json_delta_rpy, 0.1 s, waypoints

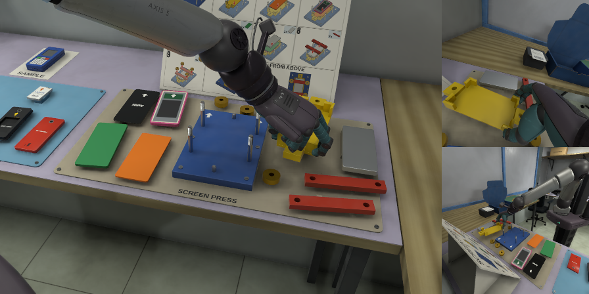R 636 -19 52, 32 9 -94, 27 -96 0, 66, tips 14 7 124, 24 89 125, 5 86 125, -10 43 56, -22 42 51. Camera 105 -317 503, 58 53 -62, 68 -73 2

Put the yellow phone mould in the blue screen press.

{"arm": {"position": {"x": -0.2, "y": 0.4, "z": 13.2}, "rotation": {"roll": -0.2, "pitch": 0.6, "yaw": 0.0}, "grip": 0.53, "thumb": {"thumb_x": 4.0, "thumb_y": 37.0, "thumb_z": -7.0}, "index": {"index_x": -2.4, "index_y": -21.2, "index_z": -1.9}, "middle": {"middle_x": 0.9, "middle_y": -17.0, "middle_z": -3.0}, "ring": {"ring_x": -0.1, "ring_y": -0.2, "ring_z": -0.4}, "little": {"little_x": 0.6, "little_y": -0.7, "little_z": 0.1}}}
